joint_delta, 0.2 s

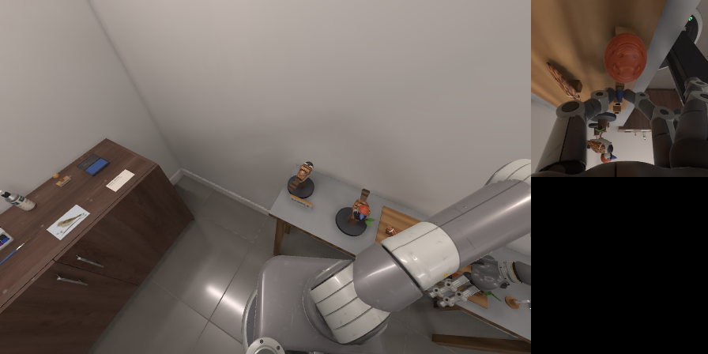R joints 57 62 -33 88 -109 -90 -59, 215 -460 900, 18 50 -85, -92 39 4, 10, tips 0 -18 175, 30 112 167, 0 15 178, -30 111 167. Torso joints 861. Base. Camera 12 161 1720, 57 4 -82, 7 -100 0

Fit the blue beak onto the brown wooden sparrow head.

R498489497503498492507490t500506498i500492505m500490496r500492505
